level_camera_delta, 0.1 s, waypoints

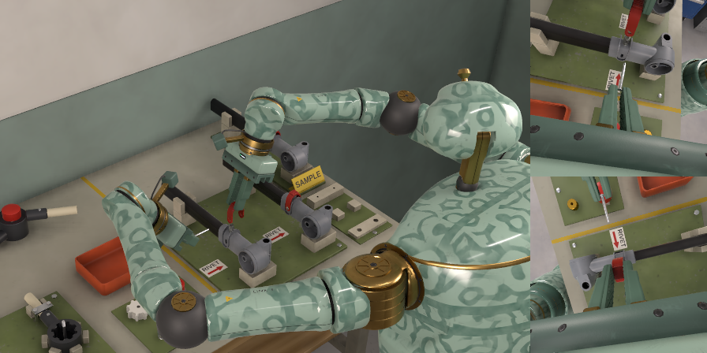R -7 1095 1423, -26 94 -22, -64 1 77, 14. L -96 1132 1343, 52 72 46, 67 -1 -74, 6. Base. Camera 1249, 3 59 81, 100 -5 0

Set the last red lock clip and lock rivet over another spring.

R494508497500503501486 L500499501500500500494 B500500499
